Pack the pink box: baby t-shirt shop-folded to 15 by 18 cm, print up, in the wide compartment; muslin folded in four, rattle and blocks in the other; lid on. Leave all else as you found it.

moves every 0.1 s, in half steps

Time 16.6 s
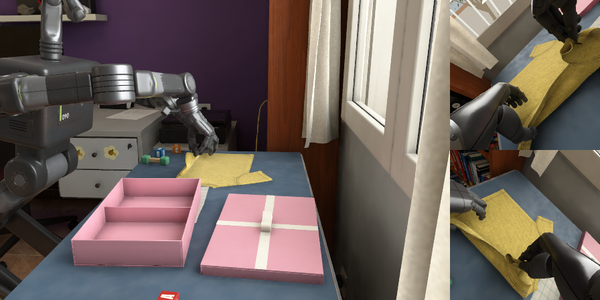C516 R475593573468595506595532506000t514543624i522552626m502549624r488547622l473549609e432530497 L478607619507600497407508535055t515488625i521418626m504418626r487417622l472415609e414567699

L504496512502500504500
L500496507502500504500
L499496502
hold
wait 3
Lt500498500i500502500m500502500r500502500l500501500
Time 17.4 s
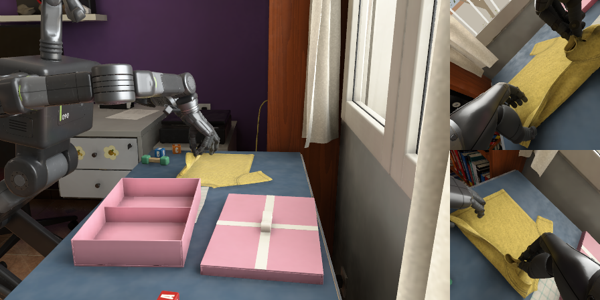C516 R475593573468595506595532506000t514543624i522552626m502549624r488547622l473549609e432530497 L479607621505600498406505535055t515488625i521418626m504418626r487417622l472415609e414566699

L496496500501500503500t500494500i500505500m500505500r500505500l500505500
Lm500505500r500505500
L496494500502498504500t500495500i500506500m500505500r500505500l500504500
L494496501502498504500t500496500i500507500m500506500r500505500l500504500
L496496500502498504500t500496500i500507500m500506500r500505500l500505500
